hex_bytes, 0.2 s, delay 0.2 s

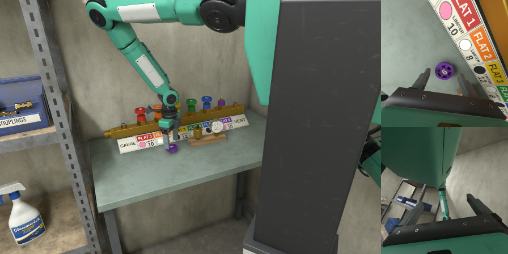R 326 277 664, -75 -60 28, 58 -41 70, 110. L -96 564 989, 0 100 0, 39 0 92, 70. Base. Camera 609, -1 45 89, 100 2 0

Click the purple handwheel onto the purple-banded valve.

8008008008008008000007FA7F387F8008008005DD800800800
